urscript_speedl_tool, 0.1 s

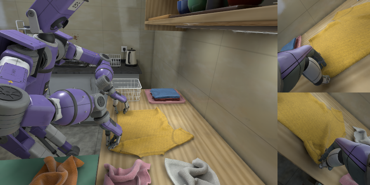R -114 495 582, -25 97 -5, 95 25 18, 0, tips 15 42 126, 23 53 126, 3 52 127, -13 47 122. L -96 512 903, 0 100 0, -99 0 -10, 29, tips 15 -25 124, 21 -70 125, 4 -69 125, -12 -70 121. Base. Camera 528, 1 38 92, 100 -4 0

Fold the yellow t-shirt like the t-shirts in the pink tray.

speedl(in_tool([0.000, 0.000, 0.000, 0.00, 0.00, 0.00]), a=5) # right
rq_move(255) # right
set_thumb([0.000, 0.000, 0.000]) # right
set_index([0.000, 0.000, 0.000]) # right
set_middle([0.000, 0.000, 0.000]) # right
set_ring([0.000, 0.000, 0.000]) # right
speedl(in_tool([0.000, -0.005, 0.001, 0.00, 0.00, 0.00]), a=5) # left
rq_move(197) # left
set_thumb([0.001, -0.015, 0.000]) # left
set_index([0.000, 0.015, 0.000]) # left
set_middle([0.005, 0.024, -0.001]) # left
set_ring([0.000, 0.022, 0.000]) # left
set_base([0.000, 0.000, 0.00])
